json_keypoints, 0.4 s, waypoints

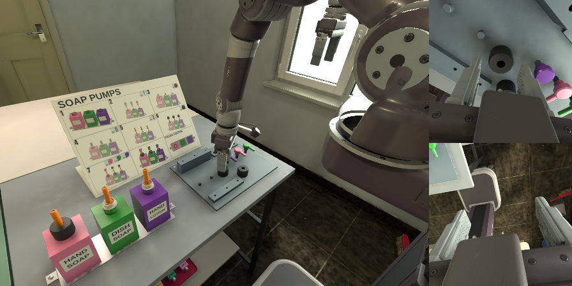R 349 -276 362, 0 0 -100, 0 -100 0, 94. L 426 98 51, 0 0 -100, 49 -87 0, 53. Base. Camera 35 536 519, 59 -59 -55, -68 -73 5
{"right": {"points": [348.8, -275.3, 481.5, 348.6, -218.8, 361.3, 348.7, -332.8, 361.7]}, "left": {"points": [425.8, 98.0, 171.4, 443.8, 66.5, 51.3, 407.9, 129.9, 51.4]}, "base": [0.0, 0.0, 0.000]}

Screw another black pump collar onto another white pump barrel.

{"right": {"points": [348.5, -275.1, 481.8, 348.4, -218.3, 361.7, 348.4, -332.3, 361.8]}, "left": {"points": [425.7, 97.8, 141.4, 443.7, 66.5, 21.3, 408.0, 130.0, 21.5]}, "base": [-0.2, 0.0, 0.000]}
